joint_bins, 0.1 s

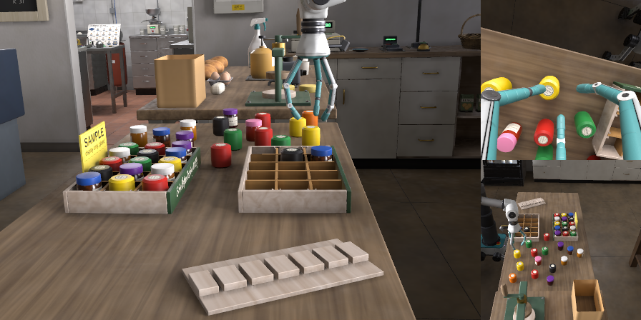R joints 63 86 -79 96 86 -74 -66, 432 -620 90, 0 1 -100, 22 98 1, 62, tips 0 -37 199, 32 19 199, -33 19 199. Torso joints 461. Base. Camera 404 735 351, 15 -95 -27, -99 -15 -3

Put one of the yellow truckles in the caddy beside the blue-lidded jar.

127 128 128 126 128 129 122 91 128 128 128 128 128 128 128 128 128 128 128 128 128
